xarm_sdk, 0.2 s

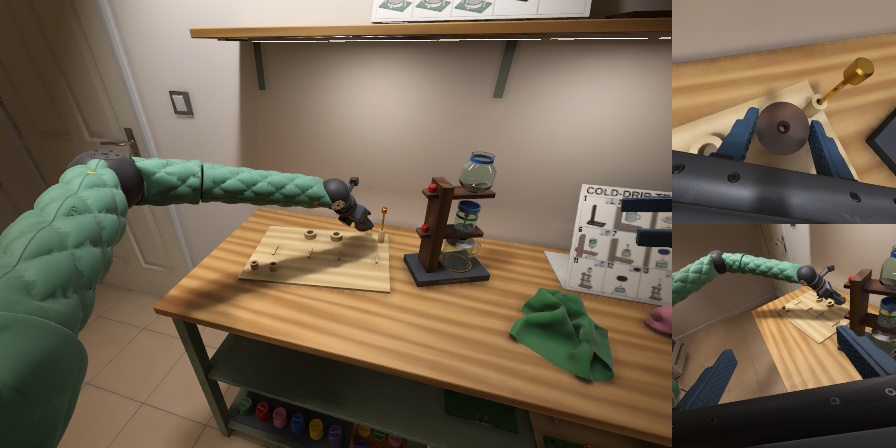R 600 -247 399, 23 93 -28, 96 -26 -7, 110. L 975 220 92, 61 -27 -74, -40 -92 0, 55. Camera 148 28 598, 81 28 -52, 32 -95 0
right.set_servo_cartesian([599.9, -246.8, 399.2, -166.6, -73.1, 61.8])
right.set_gripper_position(850)
left.set_servo_cartesian([975.2, 219.6, 92.5, -179.9, -42.0, -23.4])
left.set_gripper_position(423)

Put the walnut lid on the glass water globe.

right.set_servo_cartesian([599.9, -246.8, 400.0, -166.9, -73.1, 62.1])
left.set_servo_cartesian([957.5, 206.0, 143.2, -179.9, -42.0, -22.4])
left.set_gripper_position(346)
